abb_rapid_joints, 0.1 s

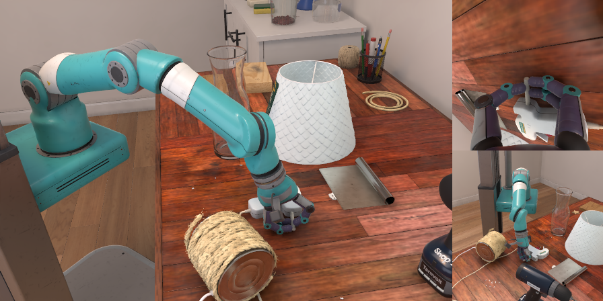R joints 85 66 49 0 55 127, 148 -600 7, 20 -30 -93, -54 76 -36, 2, tips 0 -9 108, 10 7 109, -10 7 109. Torso joints 462. Camera -403 -881 573, 66 53 -53, 60 -80 -5
MoveAbsJ [85.5,66.3,49.3,-0.2,54.6,126.8], vmax, fine, tool0;
g_MoveTo 2.3;
Set_thumb [0.0,-9.3,107.7];
Set_index [9.7,7.5,108.6];
Set_middle [-9.7,7.3,108.6];
Set_torso [461.8];

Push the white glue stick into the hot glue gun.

MoveAbsJ [84.8,65.1,51.9,0.4,52.9,127.7], vmax, fine, tool0;
g_MoveTo 0.0;
Set_thumb [0.0,-6.9,106.5];
Set_index [9.7,4.8,107.1];
Set_middle [-9.7,4.7,107.1];
